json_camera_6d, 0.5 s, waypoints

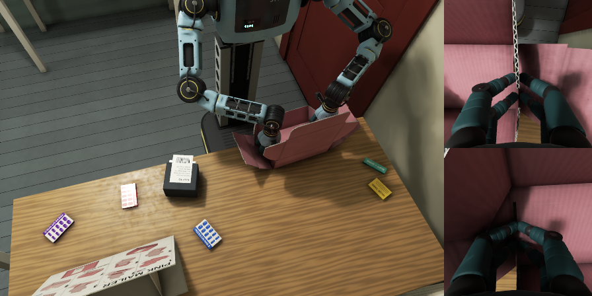R 181 5 1295, 0 50 86, 96 -26 15, 0, tips 19 -5 130, 19 6 130, -19 6 130, -19 -7 130. L 403 -85 1312, -1 50 87, 94 -28 17, 1, tips 19 8 132, 19 -9 131, -19 -7 131, -19 11 131. Base. Camera 1140, 0 -50 -87
{"right": {"position": [0.181, 0.005, 1.295], "rotation": [-0.296, -0.825, 0.481, 0.955, -0.255, 0.150], "gripper": 0.000, "thumb": [0.019, -0.005, 0.130], "index": [0.019, 0.006, 0.130], "middle": [-0.019, 0.006, 0.130], "ring": [-0.019, -0.007, 0.130]}, "left": {"position": [0.403, -0.085, 1.312], "rotation": [-0.332, -0.818, 0.469, 0.943, -0.283, 0.175], "gripper": 0.001, "thumb": [0.019, 0.008, 0.132], "index": [0.019, -0.009, 0.131], "middle": [-0.019, -0.007, 0.131], "ring": [-0.019, 0.011, 0.131]}, "base": [0.000, 0.000, 0.000]}

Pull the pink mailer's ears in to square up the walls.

{"right": {"position": [0.194, -0.002, 1.265], "rotation": [-0.287, -0.830, 0.478, 0.958, -0.250, 0.141], "gripper": 0.020, "thumb": [0.019, -0.020, 0.131], "index": [0.019, 0.020, 0.131], "middle": [-0.019, 0.022, 0.131], "ring": [-0.019, -0.023, 0.131]}, "left": {"position": [0.403, -0.085, 1.312], "rotation": [-0.324, -0.820, 0.471, 0.946, -0.276, 0.171], "gripper": 0.000, "thumb": [0.019, -0.006, 0.125], "index": [0.019, 0.011, 0.121], "middle": [-0.019, 0.013, 0.120], "ring": [-0.019, -0.009, 0.121]}, "base": [0.000, 0.000, 0.000]}
